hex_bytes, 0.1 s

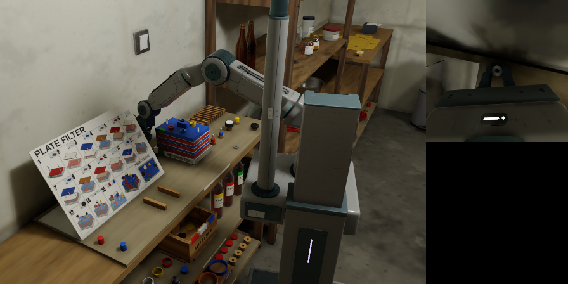R -325 806 1379, -37 92 8, 22 1 98, 22. Base. Camera 833, 0 48 88, 100 0 0

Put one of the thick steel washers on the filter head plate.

80C8037D8800800800FFF800800800
